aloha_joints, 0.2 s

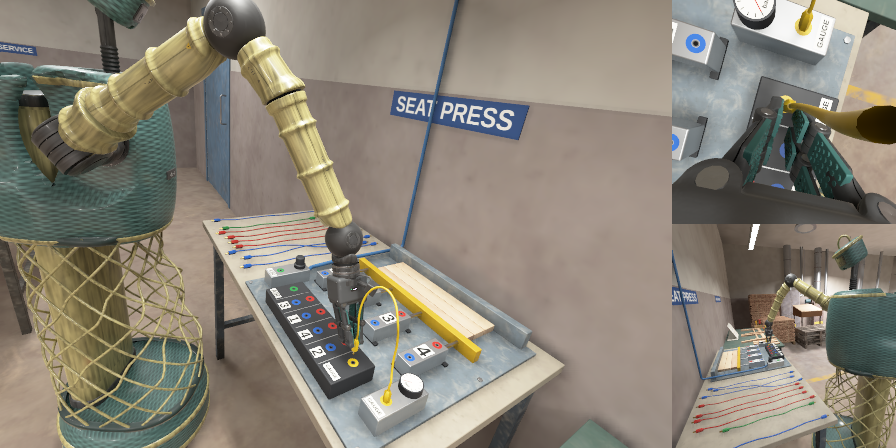R joints 129 11 -8 98 -44 -21 86, 795 -449 119, 18 -29 -94, -86 -52 0, 14. Torso joints 716. Base. Camera 688 -1067 649, 6 92 -38, 99 -1 12
[2.247, 0.185, -0.140, 1.714, -0.763, -0.364, 1.497, 0.12, 0.716, 0.000, 0.000, 0.000]

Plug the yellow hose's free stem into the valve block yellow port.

[2.233, 0.200, -0.131, 1.699, -0.760, -0.374, 1.483, 0.00, 0.716, 0.000, 0.000, 0.000]
